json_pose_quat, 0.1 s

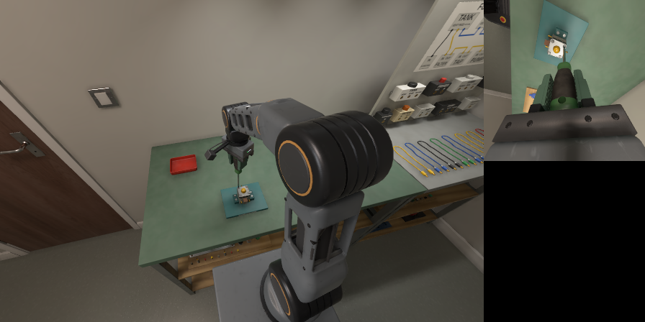R 448 44 234, 0 0 -100, 85 53 0, 31. Base. Head -15 47. Camera 17 146 714, 66 -18 -73, -26 -97 0
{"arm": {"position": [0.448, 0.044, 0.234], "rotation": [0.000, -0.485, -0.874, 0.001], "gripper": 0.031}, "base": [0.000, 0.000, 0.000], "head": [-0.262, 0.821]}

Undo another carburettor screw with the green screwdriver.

{"arm": {"position": [0.447, 0.044, 0.237], "rotation": [0.000, -0.615, -0.789, 0.001], "gripper": 0.023}}
